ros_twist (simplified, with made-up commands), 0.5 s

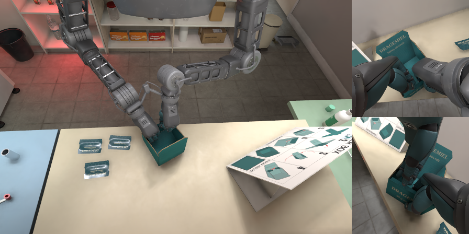R 309 -58 21, -9 14 -99, 85 52 0, 5, tips 15 31 124, 21 52 125, 5 50 126, -12 55 121. L 301 -25 81, -19 -25 -95, -92 -29 26, 0, tips 13 -39 125, 21 -48 125, 4 -50 124, -12 -48 121. Camera 660 -44 745, -51 10 -86, 9 99 7

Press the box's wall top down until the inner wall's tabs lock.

right_twist: {linear: {x: 0.000, y: 0.000, z: 0.000}, angular: {x: 0.00, y: 0.00, z: 0.00}}
right_gripper: {position: 0.000}
right_thumb: {thumb_x: 0.000, thumb_y: 0.000, thumb_z: 0.000}
right_index: {index_x: 0.000, index_y: 0.000, index_z: 0.000}
right_middle: {middle_x: 0.000, middle_y: 0.000, middle_z: 0.000}
right_ring: {ring_x: 0.000, ring_y: 0.000, ring_z: 0.000}
left_twist: {linear: {x: 0.000, y: 0.001, z: -0.016}, angular: {x: 0.00, y: 0.00, z: 0.00}}
left_gripper: {position: 0.000}
left_thumb: {thumb_x: 0.000, thumb_y: -0.004, thumb_z: -0.002}
left_index: {index_x: 0.000, index_y: 0.000, index_z: 0.000}
left_middle: {middle_x: 0.000, middle_y: 0.002, middle_z: 0.001}
left_ring: {ring_x: 0.000, ring_y: -0.009, ring_z: 0.000}
